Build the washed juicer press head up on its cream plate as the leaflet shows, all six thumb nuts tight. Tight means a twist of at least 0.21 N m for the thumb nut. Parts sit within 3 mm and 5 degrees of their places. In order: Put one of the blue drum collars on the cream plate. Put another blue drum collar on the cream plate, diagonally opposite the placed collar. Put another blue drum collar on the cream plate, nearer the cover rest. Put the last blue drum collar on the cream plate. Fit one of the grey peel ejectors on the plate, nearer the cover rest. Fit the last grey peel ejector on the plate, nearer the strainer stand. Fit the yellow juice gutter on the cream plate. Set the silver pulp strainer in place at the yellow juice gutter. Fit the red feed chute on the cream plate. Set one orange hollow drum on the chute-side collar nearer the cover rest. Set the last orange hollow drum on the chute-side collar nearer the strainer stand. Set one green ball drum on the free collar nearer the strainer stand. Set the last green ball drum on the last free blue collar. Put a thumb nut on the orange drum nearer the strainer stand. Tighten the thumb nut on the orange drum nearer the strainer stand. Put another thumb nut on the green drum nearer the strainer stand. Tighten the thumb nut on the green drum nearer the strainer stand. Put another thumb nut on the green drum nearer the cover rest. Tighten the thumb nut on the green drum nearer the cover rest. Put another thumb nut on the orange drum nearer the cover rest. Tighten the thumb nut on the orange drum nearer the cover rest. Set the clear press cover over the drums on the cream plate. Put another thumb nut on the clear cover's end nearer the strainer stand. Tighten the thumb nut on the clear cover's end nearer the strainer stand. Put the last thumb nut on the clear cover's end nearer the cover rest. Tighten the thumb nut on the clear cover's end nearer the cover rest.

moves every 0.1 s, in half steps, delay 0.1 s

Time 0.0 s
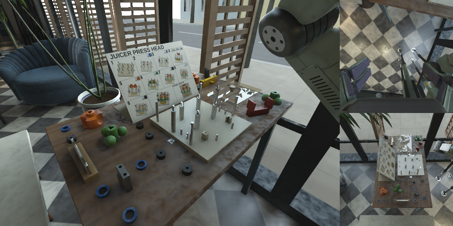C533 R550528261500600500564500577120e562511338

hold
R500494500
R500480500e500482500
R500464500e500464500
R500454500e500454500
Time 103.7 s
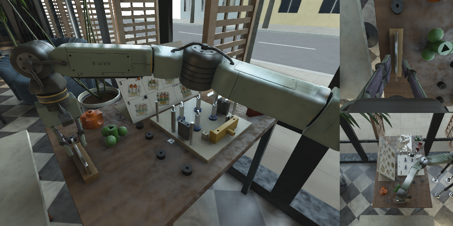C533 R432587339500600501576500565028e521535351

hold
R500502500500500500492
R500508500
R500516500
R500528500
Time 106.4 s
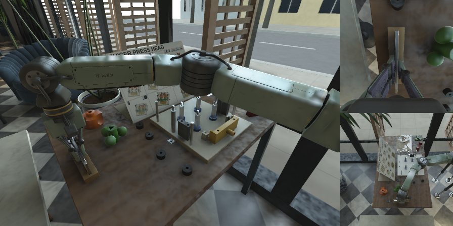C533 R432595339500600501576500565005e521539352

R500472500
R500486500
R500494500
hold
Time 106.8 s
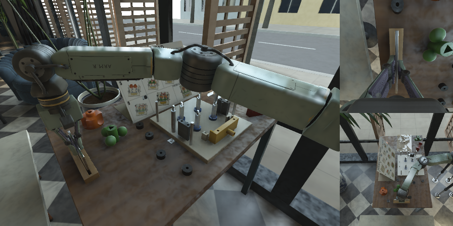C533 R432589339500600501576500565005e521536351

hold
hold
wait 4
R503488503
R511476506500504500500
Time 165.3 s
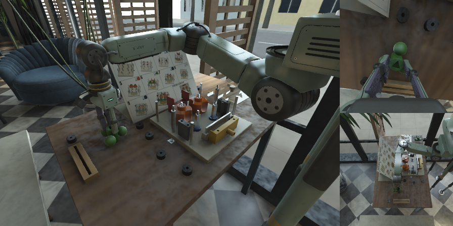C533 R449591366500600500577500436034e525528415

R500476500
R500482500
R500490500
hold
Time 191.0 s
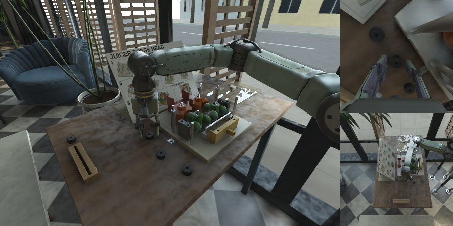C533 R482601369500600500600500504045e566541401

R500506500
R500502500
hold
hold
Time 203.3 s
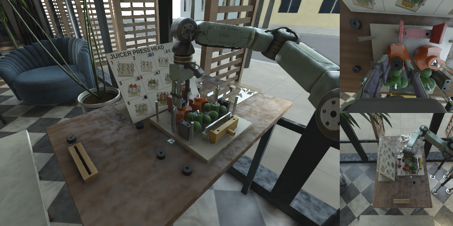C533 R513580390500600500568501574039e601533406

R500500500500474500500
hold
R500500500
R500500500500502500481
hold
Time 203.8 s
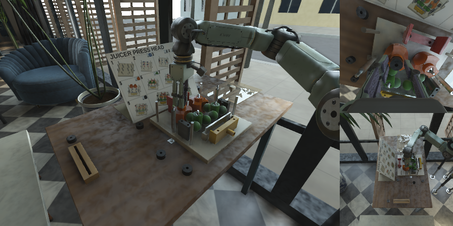C533 R513580390499600500554500584039e601533406

hold
hold
hold
hold
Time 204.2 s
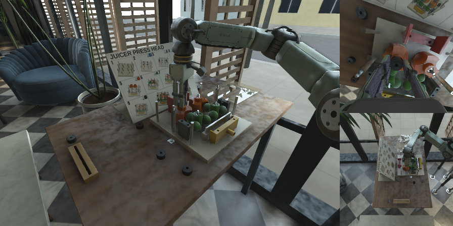C533 R513580390499600500555500584030e601533406

hold
hold
R500500500500502500500
R500500500500516500500
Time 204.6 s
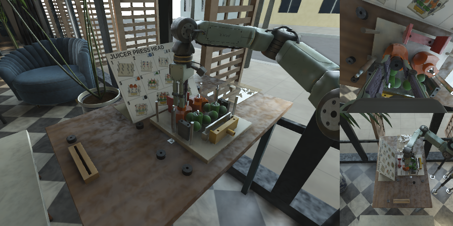C533 R513580390499600500555500584030e601533406

R500500500500536500500
R500500500500568500500
R500500500500596500500
R500500500500606500500e505466491
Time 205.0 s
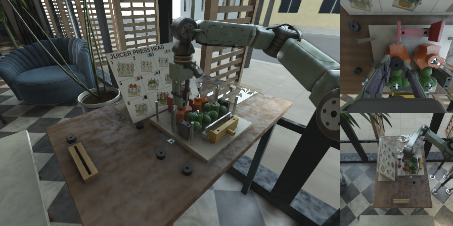C533 R513580390499600500582501557030e602531406

R500500500500608500500
R500500500498610501500
R500500500498610501500
R500500500500612500500
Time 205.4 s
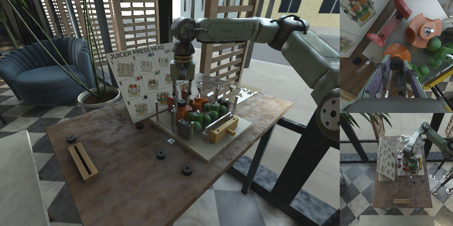C533 R513580390499600499598501478030e603524404

R500500500500610500500e501492497
R500500500500612500500
R500500500500612500500e500500500
R500500500500610500500e498504501
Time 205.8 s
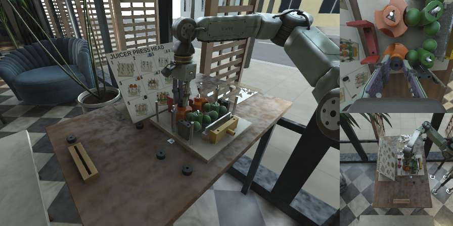C533 R513580390499600500549500413030e603520403

R500500500500610500500e497498499
R500500500500610500500e496504502
R500500500500612500500
R500500500500610500500e499506503
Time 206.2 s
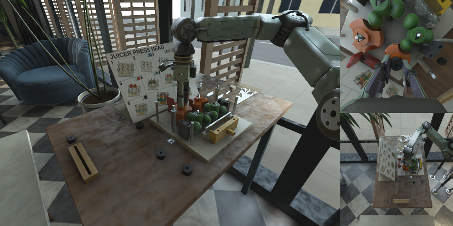C533 R513580390499600500469500405029e603521403

R500498500500610500500
R500498500498612501500e501494497
R500498500498612501500e501506502
R500498500498612501500
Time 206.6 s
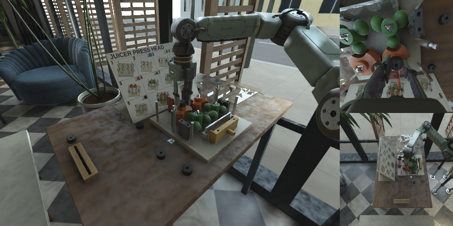C533 R513580390500600500409500459029e603520403

R500498500498610501500e499508503
R500498500498612501500e501506502
R500498500498610501500
R500498500500612500500e502496499
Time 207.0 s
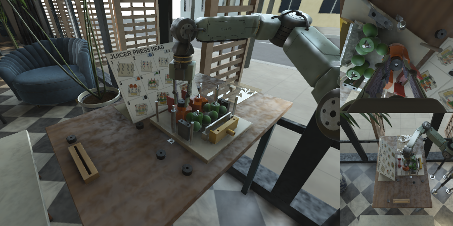C533 R513580390500600500409500540029e603521403

R500498500500606500500e501506502
R500498500500580500500
R500498500500550500500
R500498500500524500500
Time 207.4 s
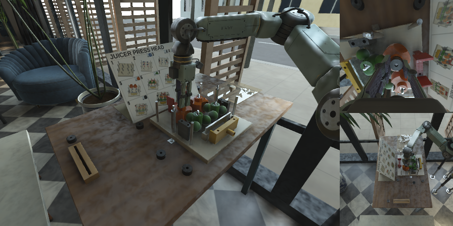C533 R513580390500600500454500589029e603519402

R500498500500508500500
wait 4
R500496500
hold
hold
R500496500500500500510
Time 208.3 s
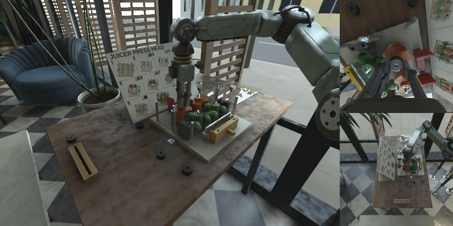C533 R513580390500600500460500592029e603518402

hold
hold
hold
hold
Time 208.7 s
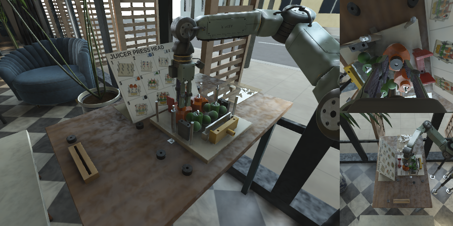C533 R513579390500600500460500592039e603517402

hold
R500500500500490500500
R500500500500476500500
R500500500500448500500
R500500500500416500500
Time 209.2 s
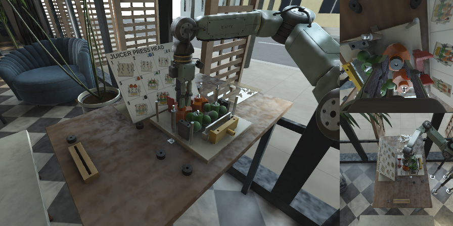C533 R513579390500600500453500588039e603518402

R500500500501400502500e497536512
R500500500501392502500
R500500500500392500500
R500502500500392500500
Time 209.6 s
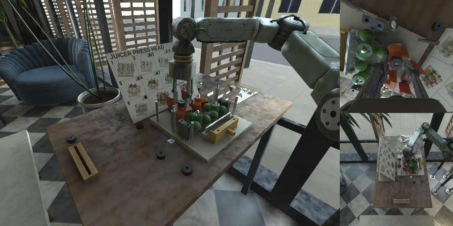C533 R513579391499600500407499536039e603525404

R500500500502390499500
R500500500502392499500
R500500500500392500500e494530507
R500500500500392500500
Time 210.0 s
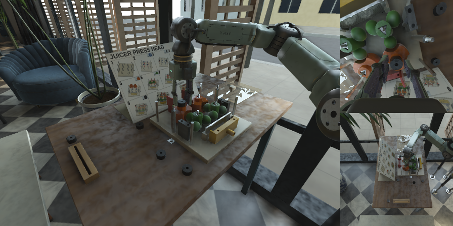C533 R513579390500600500410500456039e602531406

R500502500500388500500e500500500
R499500498500390500500
R500498500500390500500
R500500500500390500500e502496499
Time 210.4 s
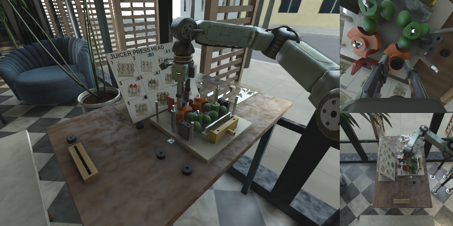C533 R513579390500600500471500404039e601533406

R500500500500390500500e505486497
R500500500500392500500
R500502500500392500500e498506501
R500500500501392502500e504492498
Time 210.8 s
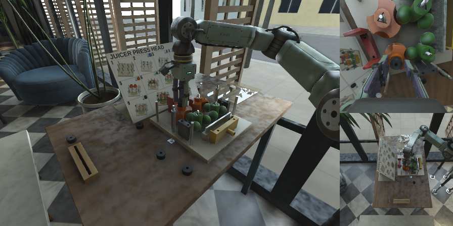C533 R513579390500600500551500414039e601534407

R500498500501390502500
R500500500500390500500
R498502501500390500500e499492498
R500500500502388499500
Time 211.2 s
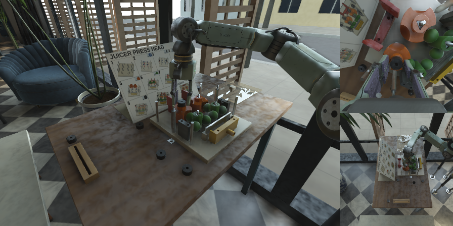C533 R513579390499600499597501478039e601535407

R502498499502408499500
R500502500500436500500
R498502501500464500500
R500502500500486500500
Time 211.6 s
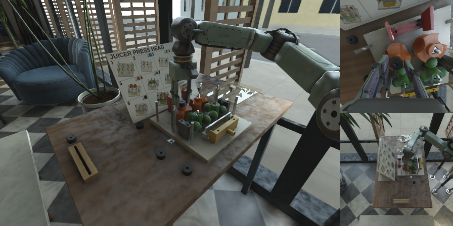C533 R513580390500600500590501544039e601535407

R500500500500496500500
hold
R500500500500500500481
hold
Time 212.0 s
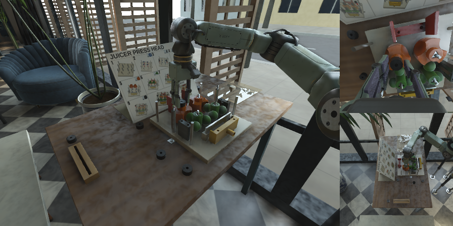C533 R513580391500600500587501550039e601536407

hold
hold
hold
hold
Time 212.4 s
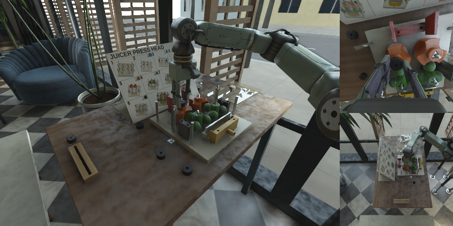C533 R513580391500600500587500550030e601535407

hold
hold
R500500500500510500500
R500500500500524500500
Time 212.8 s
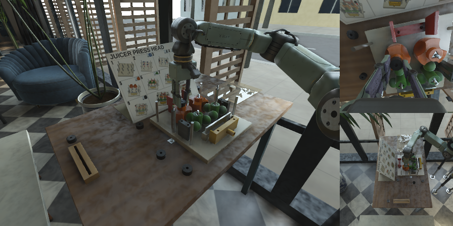C533 R513580391500600500587500549030e601535407

R500500500500550500500
R500500500500582500500
R499500498500604500500
R499500498500608500500
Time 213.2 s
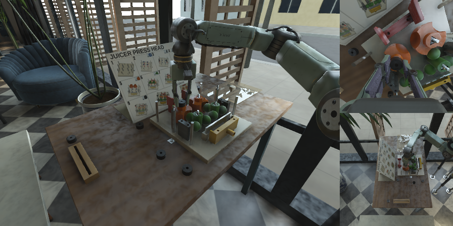C533 R513580391500600500600500504030e601533406

R500500500500610500500
R500500500500608500500
R500500500500612500500
R497500499500610500500
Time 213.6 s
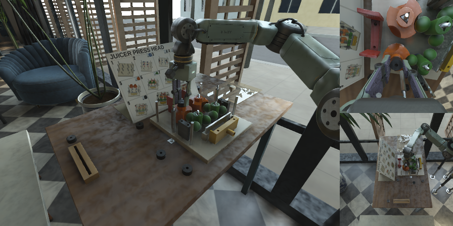C533 R513580390500600500571500430030e602527405

R497500499500608500500
R498500501500608500500e502484495
R500500500499610503500e504496498
R500500500501610502500e502500499
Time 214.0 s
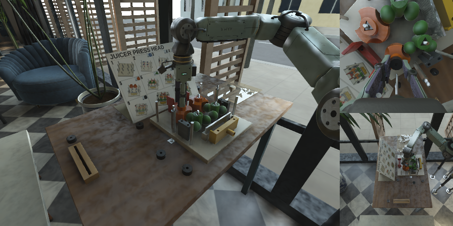C533 R513580390500600500497500400029e603521403

R500500500500608500500e498504501
R500500500500608500500
R500500500500608500500e500498500
R500498500500610500500e499506503
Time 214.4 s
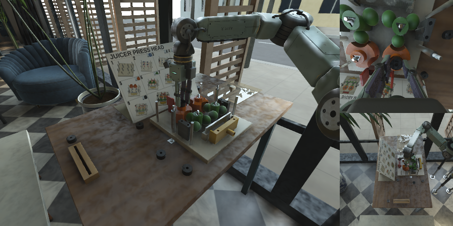C533 R513580391499600500424500435029e603520403

R500498500500608500500e498502501
R499498498498610501500e498504501
R499498498498610501500
R499498498498610501500e500500500
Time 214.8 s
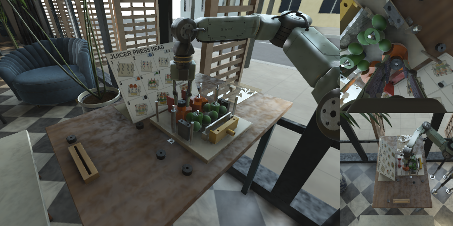C533 R513580391500600500401500511029e603521403

R499498498498608501500e501506502
R499498498498610501500
R499498498498594501500
R497498499500566500500
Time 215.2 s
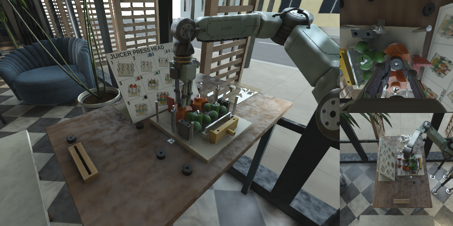C533 R513580391500600500440500580029e603519402

R497498499500536500500
hold
R498498501500504500500
hold
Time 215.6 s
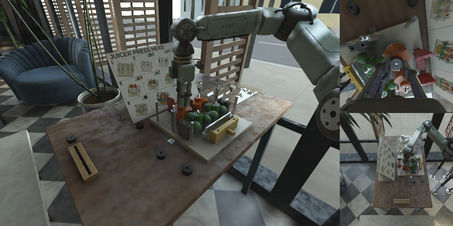C533 R513580390500600500460500592029e603515401

hold
R497498499500498500510
hold
hold
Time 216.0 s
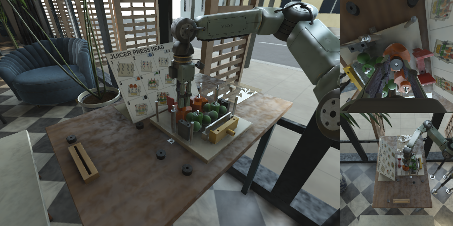C533 R513580390500600500461500592033e603515401

hold
R501500502500492500500e503512505
R501500502500476500500
R500500500500448500500
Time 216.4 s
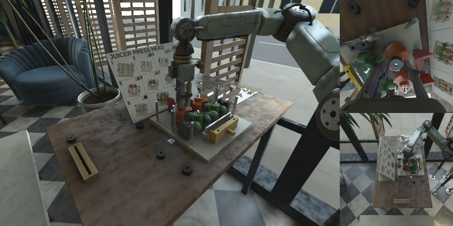C533 R513580390500600500456500590039e603516401

R500502500500418500500
R500502500500398500500
R500500500500392500500
R502500499500390500500
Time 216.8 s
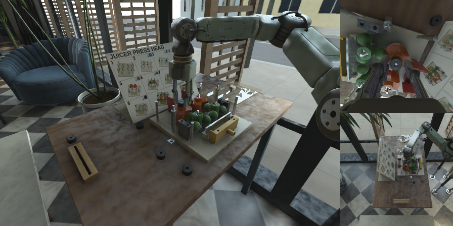C533 R513580391500600500412500547039e603522403

R500500500500390500500
R500500500500392500500e496536511
R500500500500392500500
R500500500500390500500
